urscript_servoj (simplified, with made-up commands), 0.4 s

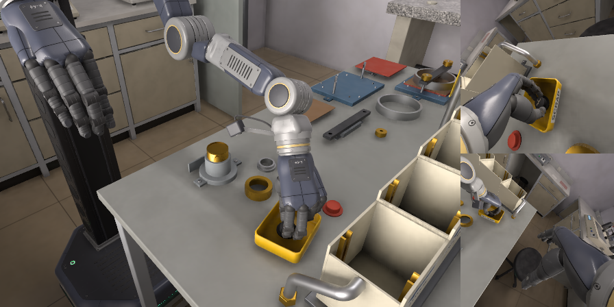R joints 46 67 -72 118 43 -97 55, 468 -156 284, 0 0 -100, 100 0 0, 96, tips 15 -12 123, 21 106 124, 4 106 125, -13 107 122, -28 104 102. L joints -9 49 9 30 18 -50 -44, 674 74 22, 0 0 -100, -80 60 0, 21, tips 15 -27 124, 23 -63 125, 6 -63 126, -10 -43 56, -22 -42 51. Torso joints 679. Base. Camera 911 -304 506, -58 56 -59, 70 71 -1
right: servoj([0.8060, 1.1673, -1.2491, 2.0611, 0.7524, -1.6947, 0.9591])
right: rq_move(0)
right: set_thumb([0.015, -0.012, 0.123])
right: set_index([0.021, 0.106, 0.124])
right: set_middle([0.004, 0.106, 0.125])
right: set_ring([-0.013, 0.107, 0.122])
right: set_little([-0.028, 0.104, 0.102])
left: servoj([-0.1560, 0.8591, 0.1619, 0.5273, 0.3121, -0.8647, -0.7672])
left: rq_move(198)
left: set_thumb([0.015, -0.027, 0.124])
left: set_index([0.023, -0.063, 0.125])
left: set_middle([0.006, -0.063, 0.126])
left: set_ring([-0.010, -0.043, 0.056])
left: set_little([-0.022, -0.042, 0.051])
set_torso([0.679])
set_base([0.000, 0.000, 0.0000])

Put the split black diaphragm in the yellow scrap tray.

right: servoj([0.8057, 1.1674, -1.2491, 2.0600, 0.7526, -1.6941, 0.9586])
left: servoj([-0.1588, 0.8567, 0.1611, 0.5254, 0.3004, -0.8509, -0.7409])
left: rq_move(193)
left: set_thumb([0.015, -0.025, 0.124])
left: set_index([0.023, -0.065, 0.125])
left: set_middle([0.006, -0.065, 0.126])
left: set_ring([-0.010, -0.043, 0.055])
left: set_little([-0.021, -0.042, 0.051])
set_base([0.000, 0.000, -0.0001])
